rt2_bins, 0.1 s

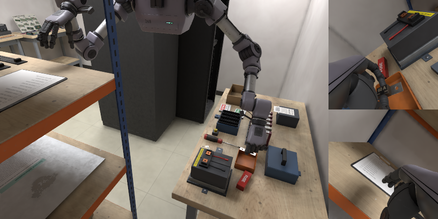R 536 -224 543, 26 -1 -97, 97 5 26, 96, tips 15 -12 123, 26 105 124, 5 106 125, -16 106 122, -40 102 103. L 316 560 74, 0 0 -100, -100 -1 0, 6, tips 15 -30 108, 22 -58 109, 5 -44 63, -12 -43 56, -28 -40 51. Base. Camera 1144 476 755, -79 -33 -52, -39 92 0

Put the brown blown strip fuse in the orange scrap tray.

0 128 128 128 128 128 128 0 128 128 128 128 128 128 128 128 128 128 128 128 128 128 128 127 130 124 128 128 123 255 128 128 128 128 128 128 128 128 128 128 128 128 128 128 128 128 128 128
